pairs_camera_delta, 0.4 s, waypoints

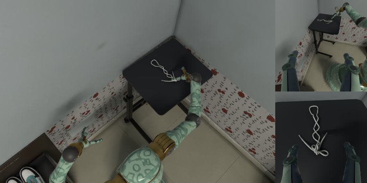R 260 -107 1721, -46 -18 87, 77 -56 29, 83, tips 0 -50 96, 0 49 97. L -217 207 1297, 43 -37 82, 82 54 -18, 83, tips 0 50 96, 0 -49 97. Camera 2291, 4 -47 -88

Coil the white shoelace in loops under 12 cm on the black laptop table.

R: position x=-1 y=+4 z=+1 rotation rx=-1.9 ry=-0.8 rz=+0.7 thumb thumb_x=+0 thumb_y=+0 thumb_z=+0 index index_x=+0 index_y=+0 index_z=+0 | L: position x=+0 y=+0 z=+0 rotation rx=+0.1 ry=+0.0 rz=+0.0
